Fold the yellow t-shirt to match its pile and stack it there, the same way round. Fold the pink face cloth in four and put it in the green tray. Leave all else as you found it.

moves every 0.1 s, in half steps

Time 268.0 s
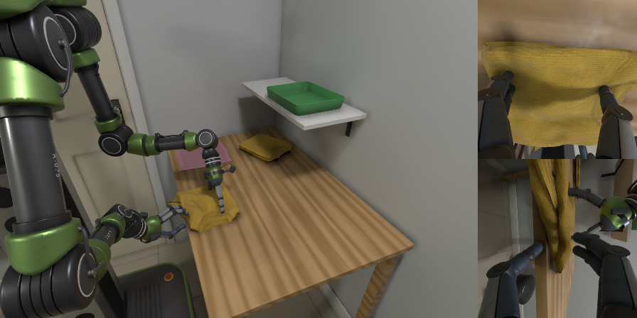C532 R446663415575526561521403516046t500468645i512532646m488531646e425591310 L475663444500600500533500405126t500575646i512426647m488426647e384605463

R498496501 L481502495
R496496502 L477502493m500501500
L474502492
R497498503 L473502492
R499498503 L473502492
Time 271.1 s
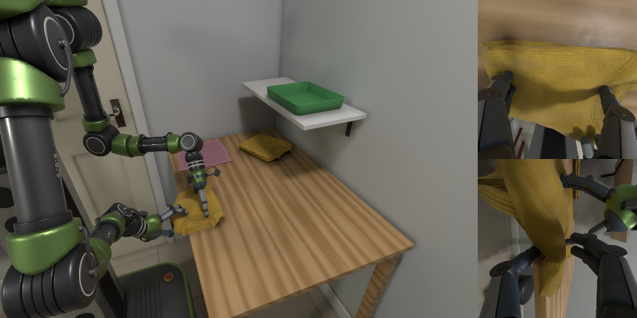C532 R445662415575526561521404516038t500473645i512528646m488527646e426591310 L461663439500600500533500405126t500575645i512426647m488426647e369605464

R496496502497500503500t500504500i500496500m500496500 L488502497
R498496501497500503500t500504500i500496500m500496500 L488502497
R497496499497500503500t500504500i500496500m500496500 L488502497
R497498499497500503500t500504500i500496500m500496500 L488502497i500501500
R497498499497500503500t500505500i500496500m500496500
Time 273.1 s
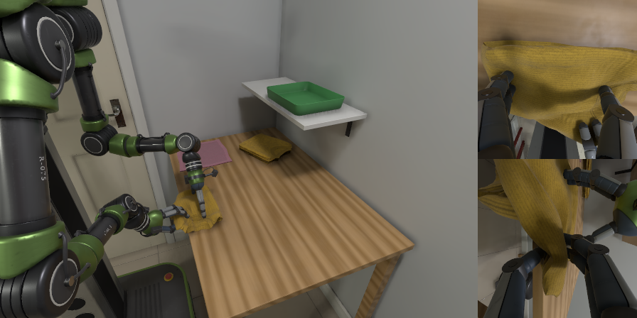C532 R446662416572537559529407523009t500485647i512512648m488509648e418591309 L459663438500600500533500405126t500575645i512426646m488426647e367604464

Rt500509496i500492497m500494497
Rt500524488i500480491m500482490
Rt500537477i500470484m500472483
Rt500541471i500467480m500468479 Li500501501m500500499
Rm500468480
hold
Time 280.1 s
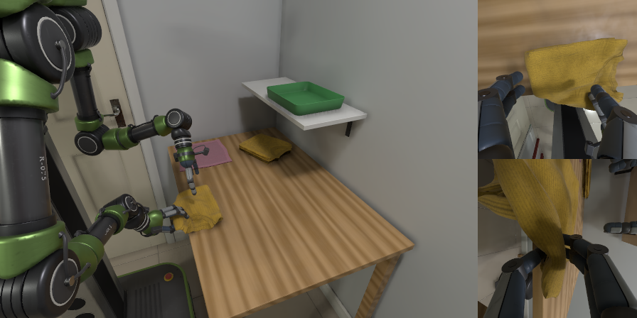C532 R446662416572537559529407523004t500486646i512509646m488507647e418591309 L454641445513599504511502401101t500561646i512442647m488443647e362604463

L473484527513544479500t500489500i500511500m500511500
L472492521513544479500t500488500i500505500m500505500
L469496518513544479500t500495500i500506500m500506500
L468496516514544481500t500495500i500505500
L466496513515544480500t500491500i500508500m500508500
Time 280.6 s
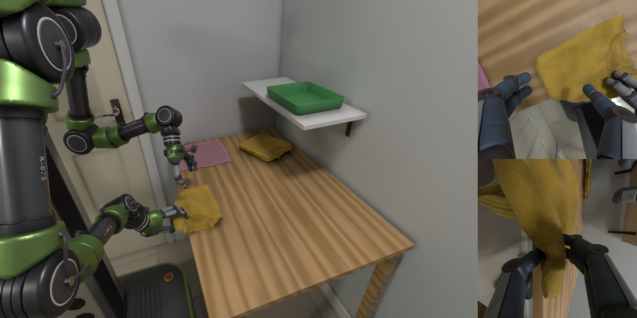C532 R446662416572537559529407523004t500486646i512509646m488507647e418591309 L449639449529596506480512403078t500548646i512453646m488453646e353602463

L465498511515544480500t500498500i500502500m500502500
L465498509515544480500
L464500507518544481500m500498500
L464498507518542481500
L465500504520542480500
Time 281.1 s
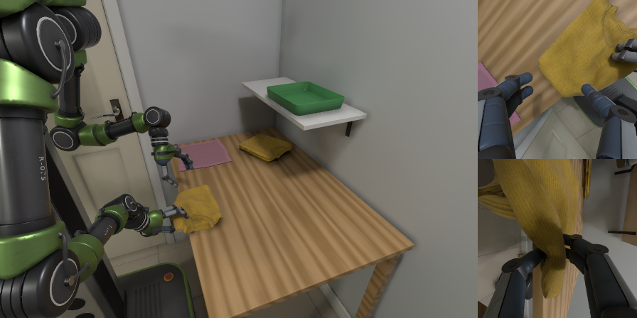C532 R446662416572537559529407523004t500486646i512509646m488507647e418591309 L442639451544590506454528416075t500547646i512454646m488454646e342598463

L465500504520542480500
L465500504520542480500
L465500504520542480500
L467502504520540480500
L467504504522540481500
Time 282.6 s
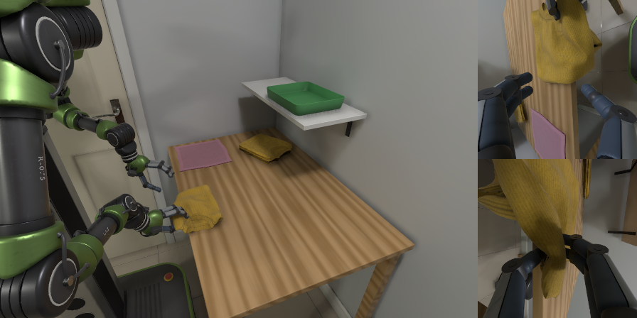C532 R446662416572537559529407523004t500487646i512509646m488507647e417591309 L422648451577563492436577496076t500547646i512454646m488454646e316576490

L481568497514518477500
L488574497511512480500
L491576495506506484500
L495576493504504489500
L498566495
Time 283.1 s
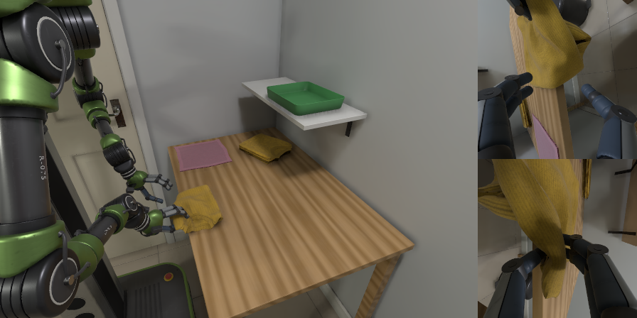C532 R446662416572537559529407523004t500487646i512509646m488507647e417591309 L420663450584554490447584506076t500547646i512454646m488454646e338577517

L499552494501500497500
L498530496
L498514496
hold
hold
hold
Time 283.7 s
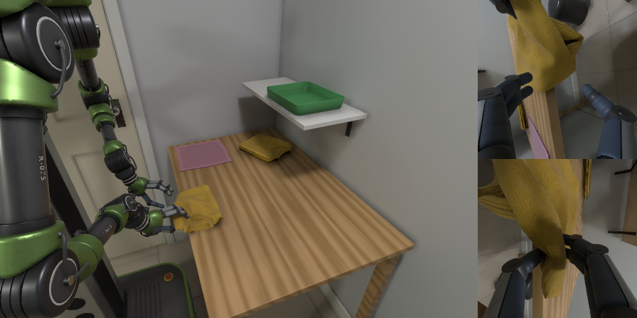C532 R446662416572537559529407523004t500487646i512509646m488507647e417591309 L420668449584553490447585506076t500547646i512454646m488454646e344580517

hold
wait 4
L501500497t500508500i500492500m500492500
L504500498499500498500t500517500i500483500m500483500
L504502498501498497500t500524500i500477500m500477500
L504504498500498496500t500517501i500483501m500483501
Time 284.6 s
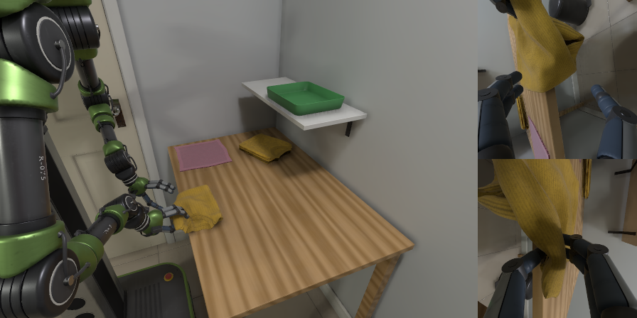C532 R446662416572537559529407523004t500487646i512509646m488507647e417591309 L421668449585552491448585506116t500567646i512434647m488434647e344580517

L503504497500498496500t500512499i500488499m500488499
L505506496498498496500
L504506494498496496500
L504506494500496496500
L503506492500498496500i500499500m500499500
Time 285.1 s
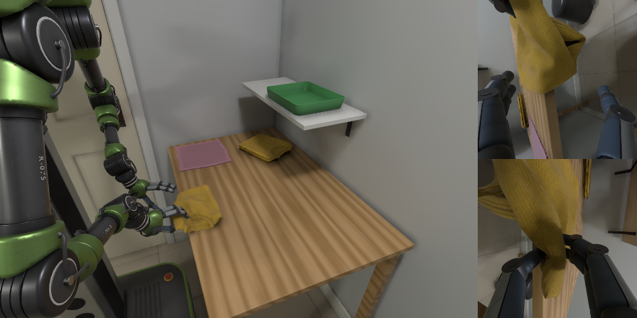C532 R446662416572537559529407523004t500487646i512509646m488507647e417591309 L422669448586550492451587505126t500575645i512427646m488427646e351582519

L504506494500498496500
L504506494
L503506492500500496500
L505506491500500496500
L509508490500500496500
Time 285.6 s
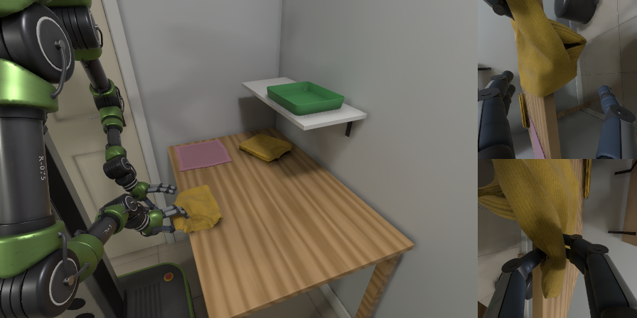C532 R446662416572537559529407523004t500487646i512509646m488507647e417591309 L423671447588547492453588504126t500575645i512426646m488426646e356583519

L519510489500500496500
L526510491500500496500
L535508489500500496500
L539506489498500496500
L542502490
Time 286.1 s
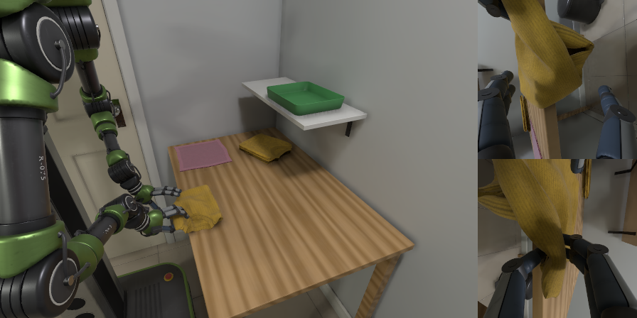C532 R446662416572537559529407523004t500487646i512509646m488507647e417591309 L429672445589545493456590504126t500575645i512426646m488426646e348586511

L542498492499500498500
L542496492
L542498492
L543498494
L545500493
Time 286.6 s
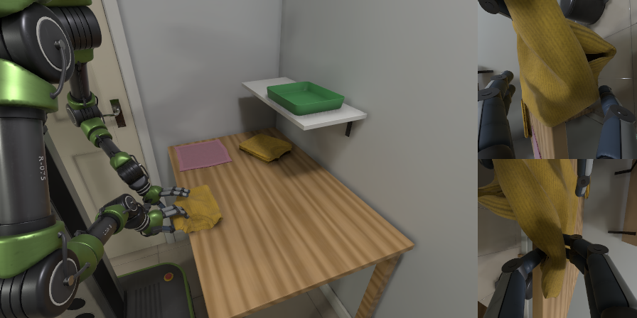C532 R446662416572537559529407523004t500487646i512509646m488507647e417591309 L438672444589544492456590504126t500575645i512426646m488426646e339589497

L544500496
L546500495
L540498498
L532498499
L520500500
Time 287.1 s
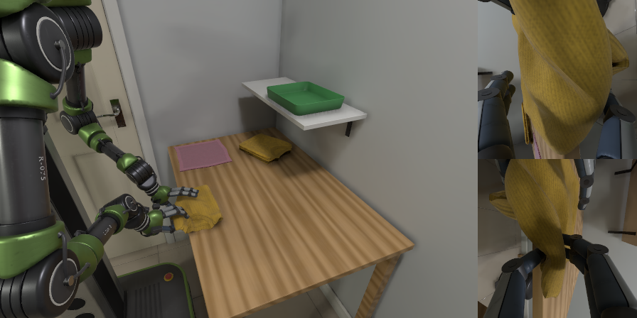C532 R446662416572537559529407523004t500486646i512509646m488507647e417591309 L446672443589544492456590504126t500575645i512426646m488426646e338593487

L509500500
hold
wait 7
L497500499t500494500i500506500m500506500
L494500501t500487500i500513500m500513500
L489498500t500488500i500512500m500512500
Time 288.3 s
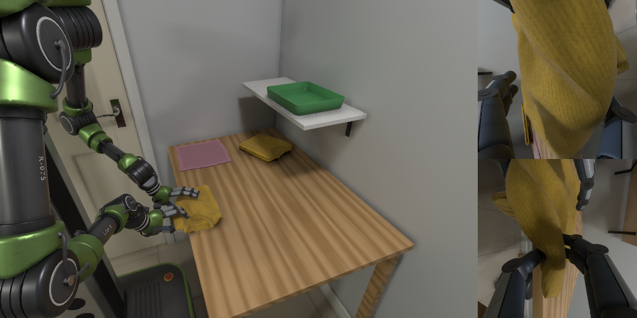C532 R446662416572537559529407523004t500487646i512509646m488507647e417591309 L446672443589544492456590504119t500568646i512433647m488433647e338593486

L487496501t500489500i500512500m500511500
L487494501t500488500i500512500m500512500
L487492501t500488500i500512500m500512500
L486492502t500489500i500512500m500512500
L486492502t500488500i500512500m500512500
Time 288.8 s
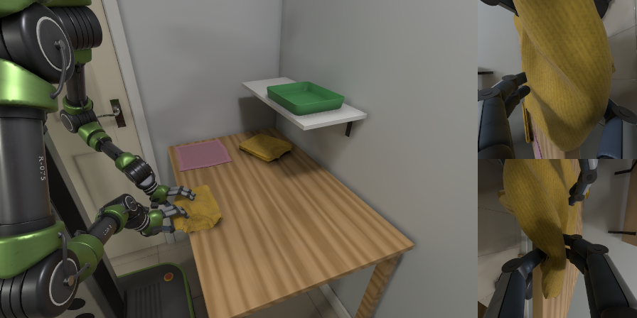C532 R446662416572537559529407523004t500487646i512509646m488507647e417591309 L444671443590544492456590504082t500550646i512451647m488451647e337592489

L486492502t500488500i500512500m500512500
L486490502t500488500i500512500m500512500
L486488502t500493499i500505499m500505499
L484488503t500476494i500519497m500518497
L484488503t500461486i500530492m500530492
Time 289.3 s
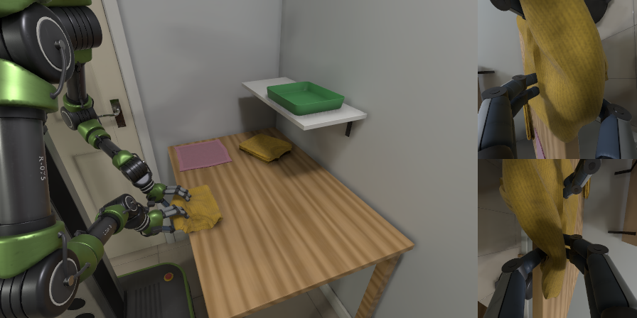C532 R446662416572537559529407523004t500487646i512509646m488507647e417591309 L441669444589544492456590504051t500536645i512467646m488467646e336590492

L484486503t500458482i500532490m500531490
L483478501499502498500t500463485i500520494m500521494
L479476503t500467488i500513496m500514496
L477474503t500472492i500508499m500508499
Ri500468481 L480472504501502502500t500478494i500502500m500502500
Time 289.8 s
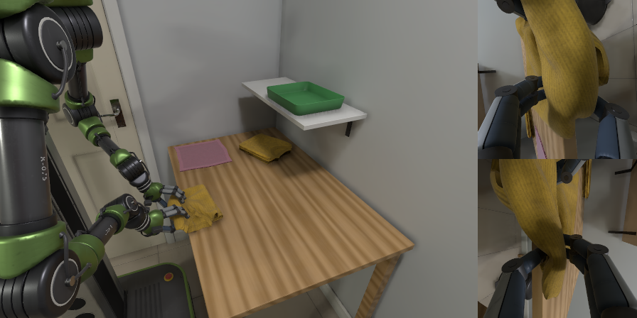C532 R447662416572537559529407523004t500486646i512509646m488507647e417591309 L437668444590544492457590504028t500530645i512485643m488485643e336588497

L490476502t500486498i500497502m500497502
L493488505t500500502i500497502m500497502
L493490505500502500500t500505503i500496502m500496502
L491490504t500504503
L491488504501502497500i500499501m500499501
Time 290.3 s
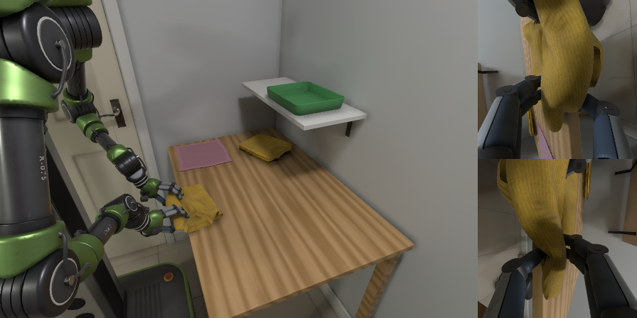C532 R447662416572537559529407523004t500486646i512509646m488507647e417591309 L436664445589544491456590504021t500519644i512482645m488482645e334586499

L491490504501502497500i500499501m500499501
L491490504
L491490504498502496500
L493490503i500501500
L493490503
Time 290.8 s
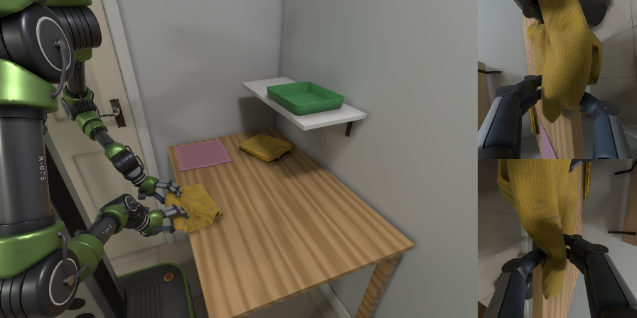C532 R446662416572537559529407523004t500486646i512509646m488507647e417591309 L434662446590542489458591505023t500521645i512481646m488480646e333584502

L495492502501500497500
L495494502501500497500
hold
hold
hold
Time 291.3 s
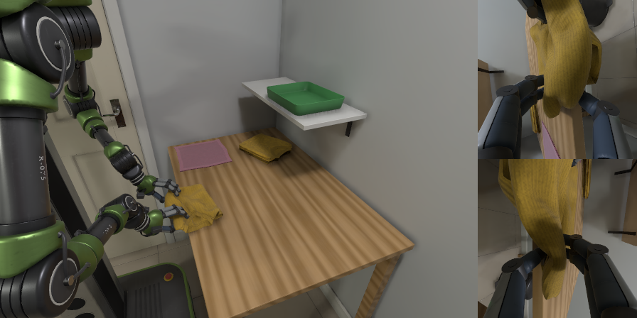C532 R446662416572537559529407523004t500486646i512509646m488507647e417591309 L433661446591541489460591505023t500521645i512481646m488480646e334583504

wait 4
L501500502t500499500i500501500m500501500
L501502502t500493498i500505499m500506499
L500502504t500486495i500510497m500511497
L500502504t500482492i500514495m500514495
L500502504t500486494i500512496m500512496
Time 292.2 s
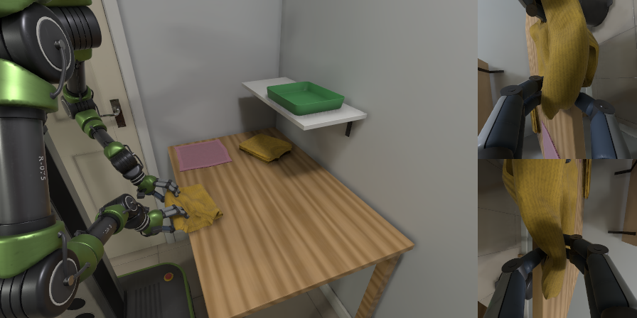C532 R446662416572537559529407523004t500486646i512509646m488507647e417591309 L433661447591541489460591505005t500511642i512488644m488489644e333583503

L502502504i500510497
L501502502t500489496
Lt500488495m500509497
Li500510496
Lt500487495i500511496
hold
Lt500487494m500509496
Lm500510496
Lt500487494
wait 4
R500494500 L500494500
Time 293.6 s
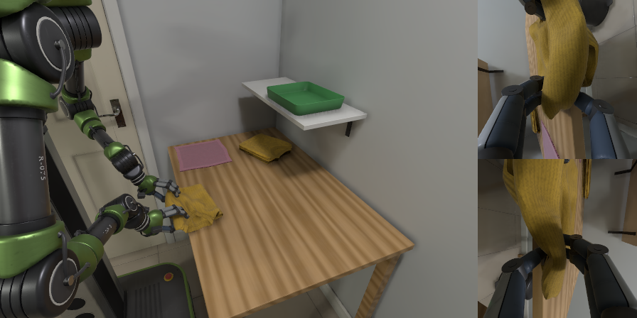C532 R446662416572537559529407523004t500486646i512509646m488507647e417591309 L433662447591541489460591505005t500511643i512489645m488490644e331583502

R502486499 L501488502
R502476499 L503478501499500498500
R504470500 L505470502
R508460503501500497500 L508460503498500496500
R512454503 L511452504500500496500
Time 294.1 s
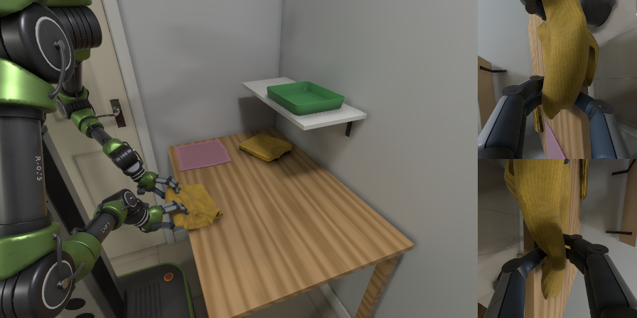C532 R447656417572537559529407523004t500486646i512509646m488507647e416590307 L434656448591540489461592504005t500511643i512489645m488490644e329582501

R515448504 L513448505500500496500
R516446506 L516448506500500496500
R518448505502500499500 L518448507
R520448506 L520448506500500496500
R523450507 L523450507500500496500
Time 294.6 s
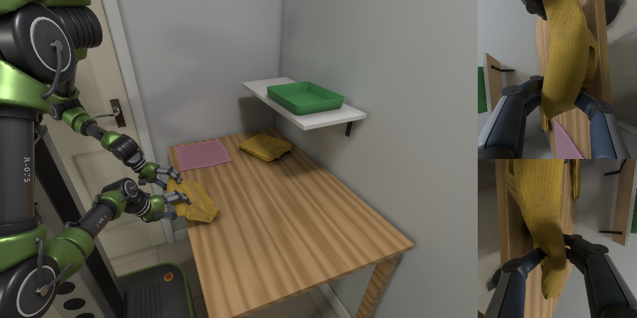C532 R451646418572536559528407522004t500487646i512509646m488507647e411588305 L438646449592537489463593505005t500511643i512488645m488490644e322580495

R526452508501500497500 L526452508500500496500
R530454509 L529454511498500496500
R533454510 L531454511498500496500
R533456512 L533456512498500496500
R534456513502500499500 L535458511
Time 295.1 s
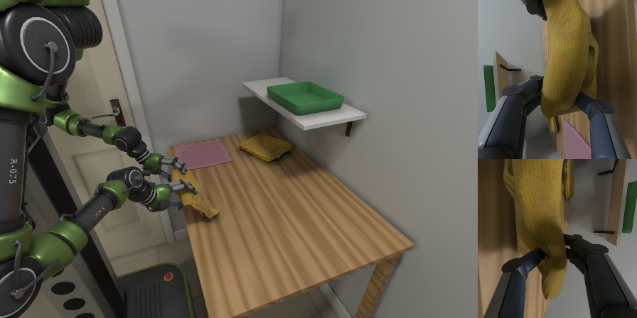C532 R457636420573535559527406522004t500487646i512509646m488507647e402589307 L444636451593535489466594504005t500511643i512488645m488490644e318581482

R536460513 L536458513
R538460512 L538460512
R539462514 L539462514
R539462514 L541464515
R541466515 L541466515
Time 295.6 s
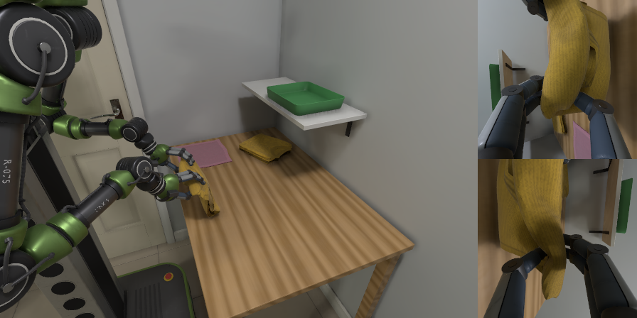C532 R465628423573534560526406522004t500487646i512509646m488507647e395591314 L452628454593534489466594504005t500511643i512488645m488490644e320585471

R543466514 L544466516
R546470515 L544468516
R544472516 L544470516
R541476515 L539474514
R536478513 L534480513
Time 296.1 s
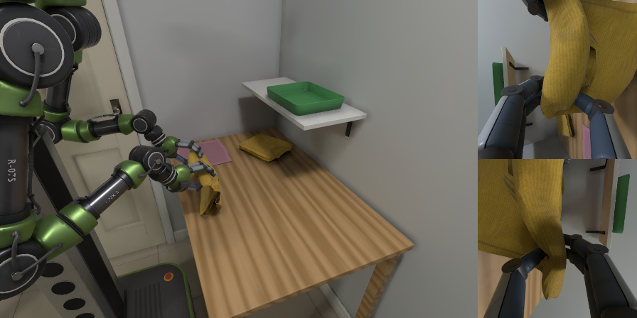C532 R474622426573534560526406522004t500487646i512509646m488507647e392595323 L460622457593534489466594504005t500511643i512488645m488490645e328591464

R527484508 L528484509
R520488506 L520488506
L512494503
R505496502
hold
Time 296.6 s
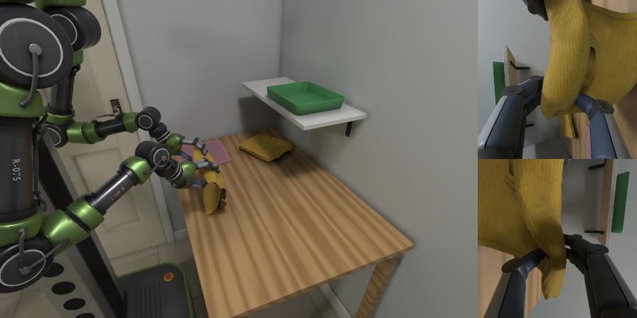C532 R477620427573534560526406522004t500487646i512509646m488507647e392597328 L464620458593534489466594504005t500511643i512488645m488490645e332593462

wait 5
R500498500
R503494501 L501496502501500497500
R505490502501500497500 L503492503500500496500
R511484504503500497500 L508486503499498494500
R515480504506498493500 L513482505499498492500
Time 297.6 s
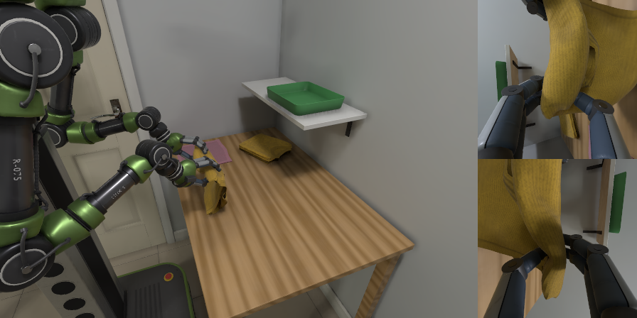C532 R478619427573532560525405521004t500487646i512509646m488507647e392597328 L465619458594532489468595504005t500511643i512488645m488490645e332593462

R523474507508498492500 L520478506498498490500
R528472509509498490500 L526478510499498487500
R534470513509498490500 L532478512499496487500
R539474514509496490500 L534480513499496487500
R542476516509496490500 L535482515499496487500
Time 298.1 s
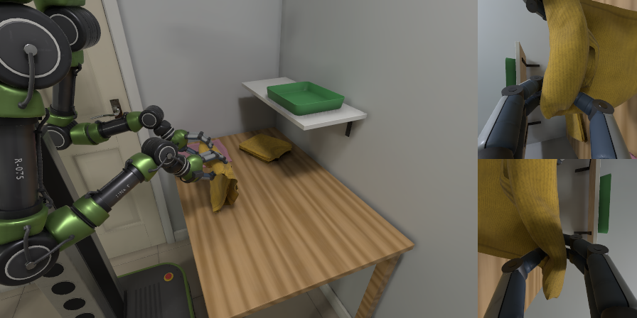C532 R485613430574524563518403515004t500487645i512509647m488508647e392598332 L471615461597524491476597502005t500511643i512488645m488490645e335595460

R542480516507496490500 L537484514499496487500t500487494i500512495
R542482516507496490500 L537486514499496487500
R544486516508496492500 L537488514499496487500
R545488518508496492500 L538492516500496489500
R545488518508496492500 L538492516500496489500
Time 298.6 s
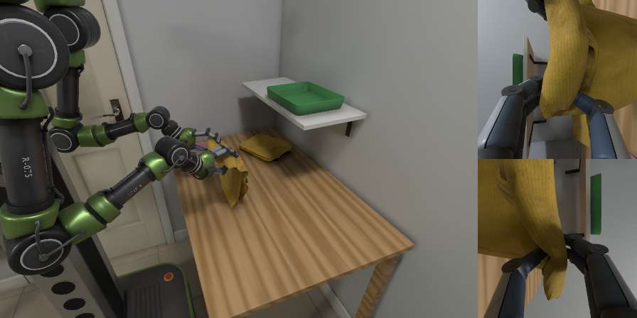C532 R494610434573516567512401510004t500487645i512509647m488508647e394601339 L479612464599516494484599501005t500511643i512488645m488490645e341597459

R545490518506496493500 L540492515500496491500
R545492518506496493500 L539494514500494491500
R545492518505496496500 L540494515499494492500
R545494518505496496500 L537496514499494492500
R540494517505496496500 L534494513499496494500
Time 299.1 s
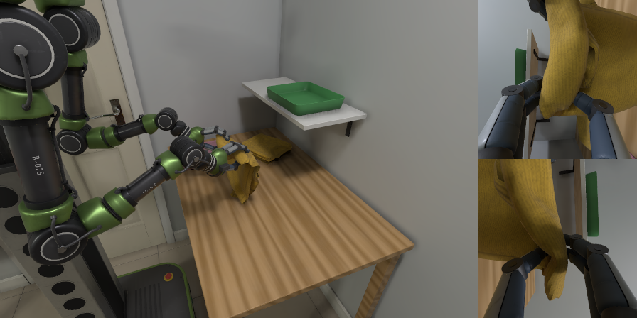C532 R503608438571510569507401507004t500487645i512509647m488508647e399603346 L487611467599510497490600500005t500511643i512488645m488490645e348600460

R534496513505496496500 L529496511499496494500
R526496510t500539473 L522496510500498496500
R518498507503498497500 L516498506
R511498504 L508498503
hold
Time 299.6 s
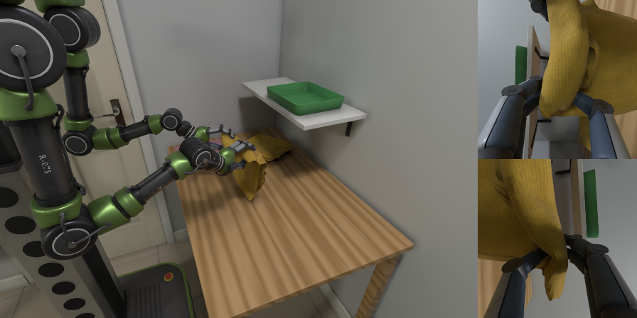C532 R508608440570507571505400505004t500487645i512509647m488508647e402604350 L491611469600507498493600500005t500511643i512488645m488489645e352601460

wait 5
L497498499
hold
hold
B502503500
B508511500
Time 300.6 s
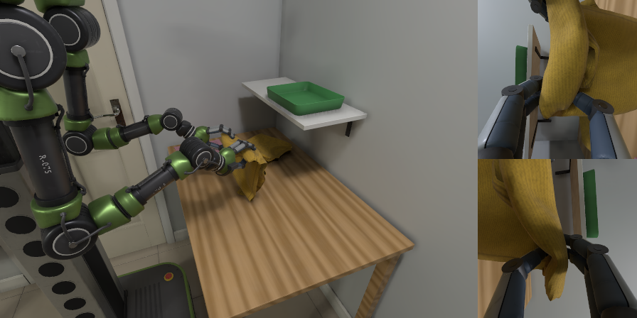C532 R508608440570507571505400505004t500487645i512509647m488508647e403604350 L491610469600507498493600500005t500511643i512488645m488489645e352601460

B517522500
B525533501
B532543501
B536549501
B539551501
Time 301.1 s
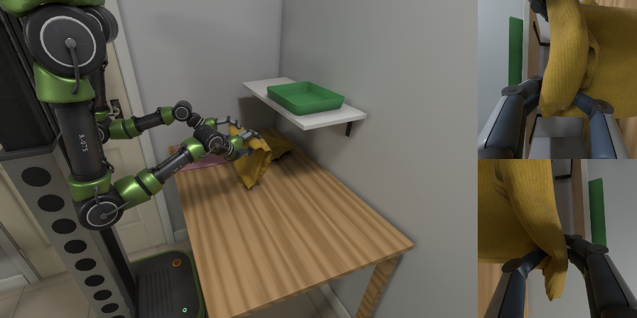C532 R516608464570507571505400505004t500487645i512509647m488508647e409604371 L499611494600507499493600500005t500511643i512488645m488489645e358601480

B537550501
B534546501
B528538500
B522528500
B513517500
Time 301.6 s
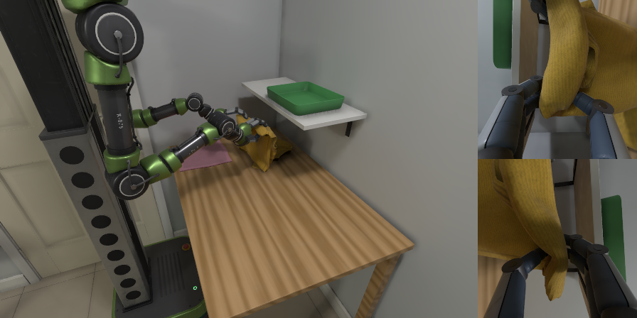C532 R523608489570507571505400505004t500487645i512509647m488508647e417604397 L506611518600507499493600500005t500511643i512488645m488489645e366601506

hold
hold
hold
hold
hold
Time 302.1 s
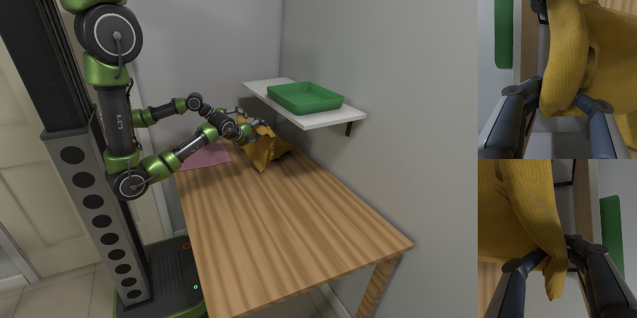C532 R523607488570507571505400505004t500487645i512509647m488508647e418604398 L506610517600507499493600500005t500511643i512488645m488489645e367601508

hold
hold
hold
hold
hold
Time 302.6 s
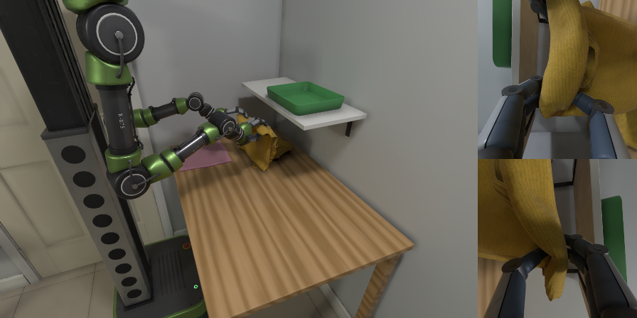C532 R523608489570507571505400505004t500487645i512509647m488508647e418604399 L506611518600507499493600500005t500511643i512488645m488489645e367601508

hold
hold
hold
hold
hold
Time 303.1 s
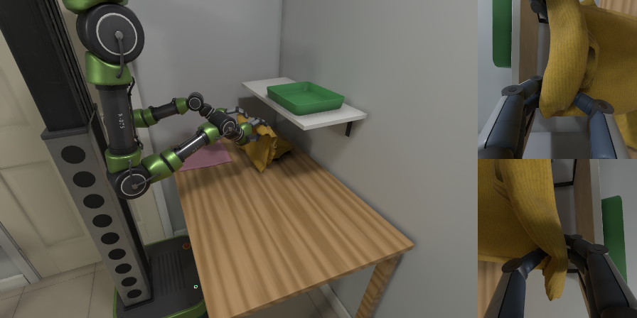C532 R524608489570507571505400505004t500487645i512509647m488508647e418604399 L506611518600507499493600500005t500511643i512488645m488489645e367601508

hold
hold
hold
hold
hold
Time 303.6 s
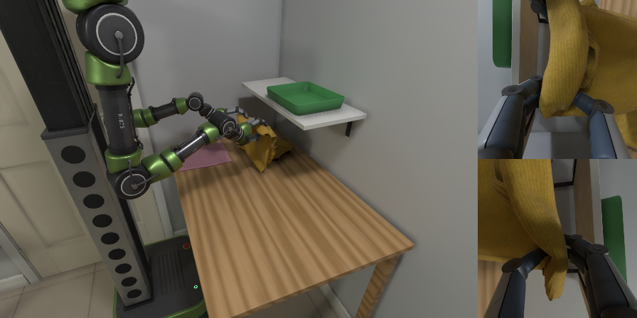C532 R523608489570507571505400505004t500487645i512509647m488508647e418604399 L506611518600507499493600500005t500511643i512488645m488489645e367601508

hold
hold
hold
hold
hold
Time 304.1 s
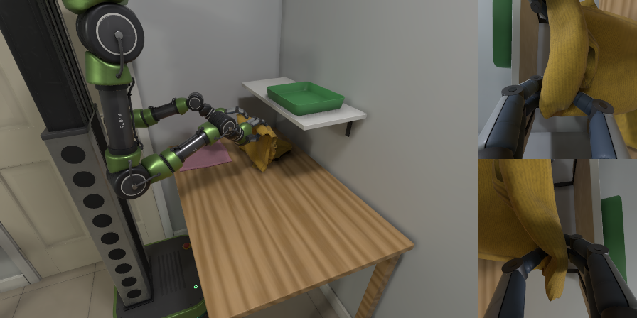C532 R523608489570507571505400505004t500487645i512509647m488508647e418604399 L506611518600507499493600500005t500511643i512488645m488489645e367601508

hold
hold
hold
hold
R497500503500498500500 L497500503499498498500
R496502511502496499500 L495502509500496496500
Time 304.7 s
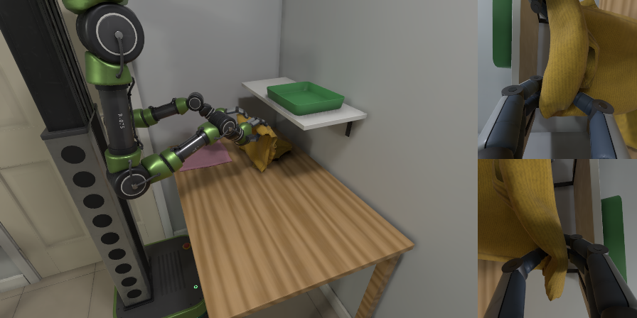C532 R523608489570507571505400505004t500487645i512509647m488508647e418604399 L506611518600507499493600500005t500511643i512488645m488489645e367601508

R495504519503492497500 L493504514500492496500
R494506527505488496500 L491506519501488493500
R496508535507484495500 L489508525501484493500
R498508540507482495500 L487510530500482491500
R500510546507482495500 L486510532500480491500
